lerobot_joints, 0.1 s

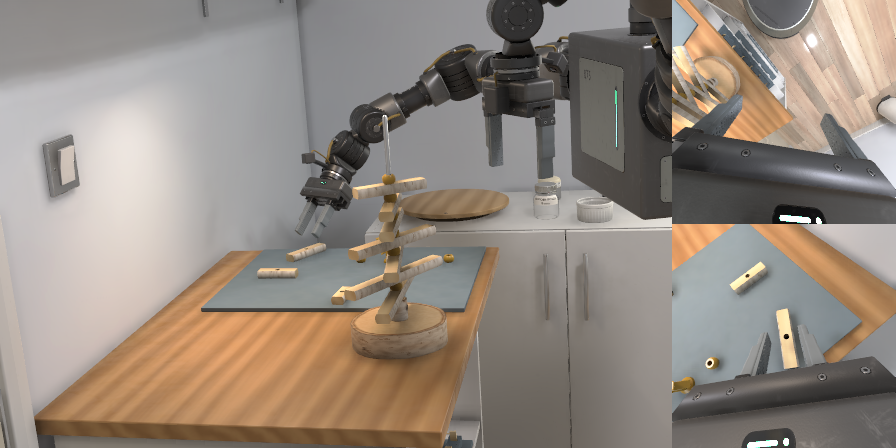R joints 89 67 -115 76 -23 27 -110, 618 -499 64, 52 48 -71, 68 -74 0, 39. L joints 146 42 -109 139 -71 42 -153, 341 259 322, 0 0 -100, -34 94 0, 110. Torso joints 743. Base. Camera 702 1667 611, -6 -97 -24, -99 9 -8
{"right_j1.pos": 89.4, "right_j2.pos": 67.2, "right_j3.pos": -115.1, "right_j4.pos": 75.8, "right_j5.pos": -22.8, "right_j6.pos": 26.7, "right_j7.pos": -110.2, "right_grip.pos": 36, "left_j1.pos": 146.4, "left_j2.pos": 42.5, "left_j3.pos": -108.9, "left_j4.pos": 139.3, "left_j5.pos": -71.2, "left_j6.pos": 41.7, "left_j7.pos": -152.9, "left_grip.pos": 100, "t1.pos": 743.1, "forward.pos": 0.0, "left.pos": 0.0, "turn_left.pos": 0.0}

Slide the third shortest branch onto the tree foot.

{"right_j1.pos": 86.9, "right_j2.pos": 65.6, "right_j3.pos": -114.8, "right_j4.pos": 74.2, "right_j5.pos": -20.8, "right_j6.pos": 26.6, "right_j7.pos": -109.8, "right_grip.pos": 36, "left_j1.pos": 146.3, "left_j2.pos": 42.4, "left_j3.pos": -108.9, "left_j4.pos": 139.2, "left_j5.pos": -71.3, "left_j6.pos": 41.7, "left_j7.pos": -153.0, "left_grip.pos": 100, "t1.pos": 743.1, "forward.pos": 0.2, "left.pos": 0.0, "turn_left.pos": 0.0}
